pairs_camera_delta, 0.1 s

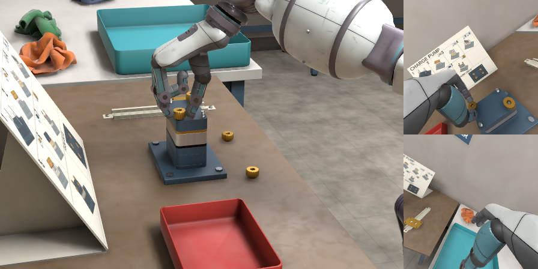R 56 -595 1699, -1 92 40, -99 4 -12, 119, tips 21 -14 152, 30 130 154, 6 130 155. L -41 -47 1224, -1 91 41, 98 -7 17, 7, tips 21 -38 153, 24 -77 154, 9 -55 79. Camera 585, 1 -92 -40

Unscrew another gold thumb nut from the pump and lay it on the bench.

R: position x=+0 y=+0 z=+0 | L: position x=+0 y=-1 z=+0 rotation rx=-0.2 ry=-21.5 rz=-9.4 grip=-7 thumb thumb_x=+2 thumb_y=-13 thumb_z=-4 index index_x=+2 index_y=+12 index_z=-4 middle middle_x=+0 middle_y=-1 middle_z=-1
